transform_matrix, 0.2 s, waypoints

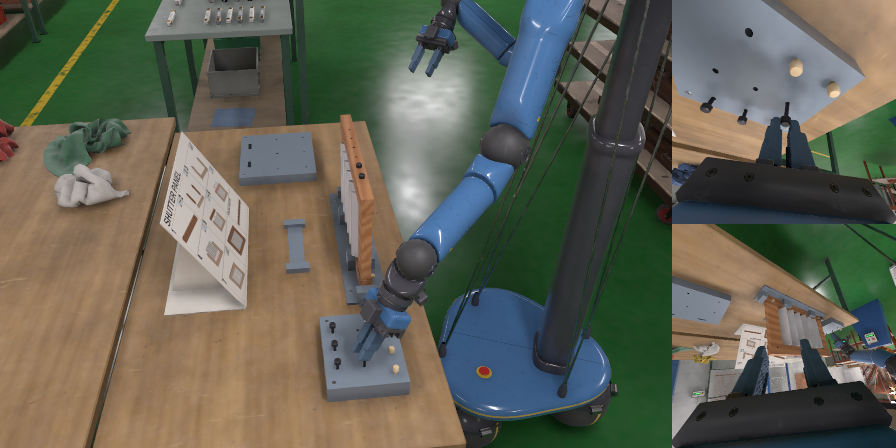R 403 -163 341, 25 69 -68, -94 34 0, 45. L 334 687 86, 36 34 -87, -69 73 0, 12. Base. Camera 121 1463 982, 26 -77 -59, -95 -31 -2
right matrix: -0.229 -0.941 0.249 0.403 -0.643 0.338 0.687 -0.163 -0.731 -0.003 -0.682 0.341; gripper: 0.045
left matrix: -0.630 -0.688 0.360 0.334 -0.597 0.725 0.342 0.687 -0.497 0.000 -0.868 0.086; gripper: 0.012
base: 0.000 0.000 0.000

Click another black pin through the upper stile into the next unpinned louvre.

right matrix: -0.229 -0.941 0.249 0.403 -0.642 0.338 0.688 -0.163 -0.731 -0.003 -0.682 0.341
left matrix: -0.630 -0.688 0.360 0.335 -0.598 0.725 0.342 0.686 -0.496 0.000 -0.868 0.119; gripper: 0.000
